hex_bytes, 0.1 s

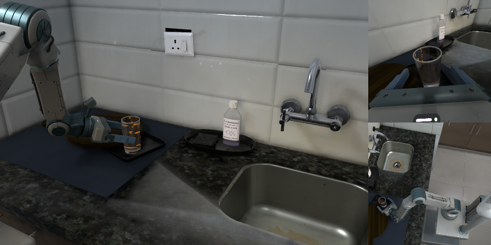R -197 496 1050, 86 34 38, 40 0 -92, 110. Camera 575, 0 40 92, 100 1 0

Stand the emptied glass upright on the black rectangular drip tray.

838804700800800800012
